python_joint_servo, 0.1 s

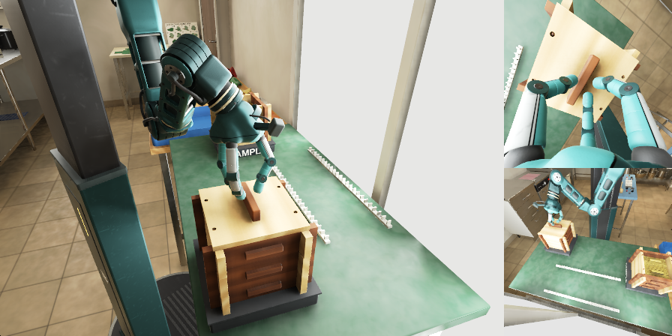R joints 103 16 120 38 -108 119, 42 -408 243, -11 -21 -97, -90 44 0, 26, tips 0 -27 153, 16 9 152, -16 9 152. Torso joints 826. Base. Camera -263 -769 562, 58 64 -50, 73 -68 -2
arm.servo_j([1.800, 0.285, 2.092, 0.660, -1.889, 2.082])
arm.gripper.move(0.026)
arm.move_thumb(0.000, -0.027, 0.153)
arm.move_index(0.016, 0.009, 0.152)
arm.move_middle(-0.016, 0.009, 0.152)
torso.move(0.826)
base.move(0.000, 0.000, 0.000)

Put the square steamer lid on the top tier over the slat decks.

arm.servo_j([1.800, 0.329, 2.127, 0.679, -1.953, 2.135])
arm.gripper.move(0.025)
arm.move_middle(-0.016, 0.009, 0.153)
